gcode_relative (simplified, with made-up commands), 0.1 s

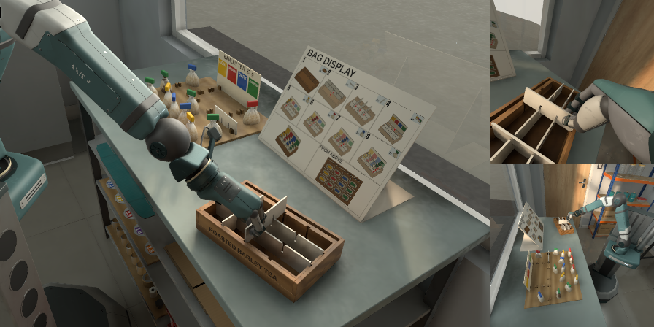R -49 -618 90, 25 -29 -92, -59 -80 10, 0, tips 15 38 124, 21 53 125, 4 52 126. Base. Camera -635 -626 642, 82 4 -57, 9 -100 5

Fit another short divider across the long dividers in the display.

G91 G1 X0.4 Y0.2 Z-1.9
